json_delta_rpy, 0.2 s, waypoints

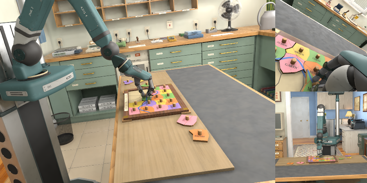R 519 125 49, -1 13 -99, 100 5 0, 4, tips 15 37 125, 24 56 126, 6 56 126. Camera 814 -698 377, -35 87 -34, 94 33 -12

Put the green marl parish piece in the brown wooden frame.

{"arm": {"position": {"x": -0.2, "y": 2.9, "z": -5.5}, "rotation": {"roll": -0.1, "pitch": -0.1, "yaw": 0.0}, "grip": 0.00, "thumb": {"thumb_x": 0.4, "thumb_y": 5.2, "thumb_z": -1.5}, "index": {"index_x": -1.1, "index_y": -2.6, "index_z": -1.0}, "middle": {"middle_x": -0.1, "middle_y": -2.2, "middle_z": -1.0}}}
